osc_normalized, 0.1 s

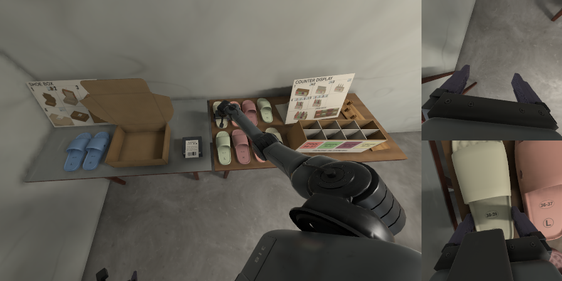R 577 -588 767, 24 -25 -94, -71 -70 0, 86. L 326 328 867, 35 14 -93, -48 -82 -30, 94. Base. Head -49 60. Camera 204 -50 1586, 33 -37 -87, -75 -66 0

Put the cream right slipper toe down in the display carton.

[0.000, 0.000, 0.000, 0.000, 0.000, 0.000, -0.21, 0.000, 0.000, 0.000, 0.000, 0.000, 0.000, -1.00, 0.000, 0.000, 0.000, 0.000, 0.000]
